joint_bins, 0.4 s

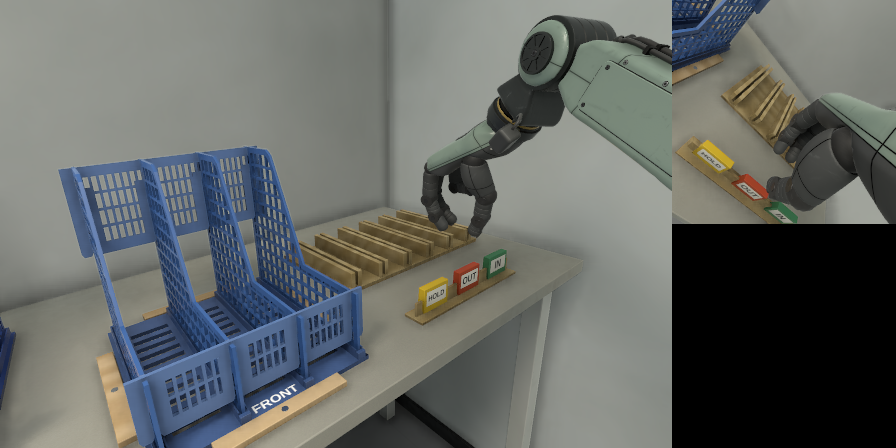R joints 19 -9 126 5 -76 -28, 496 -118 134, 7 -23 -97, 99 9 5, 30, tips 19 31 148, 30 81 150, 8 81 150, -13 49 80. Torso joints 675. Camera 134 346 325, 80 -52 -31, -56 -83 -5

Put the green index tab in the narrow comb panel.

178 149 100 165 124 82 67 128 128 128 128 128 128 128 128 128 128 128 128 128
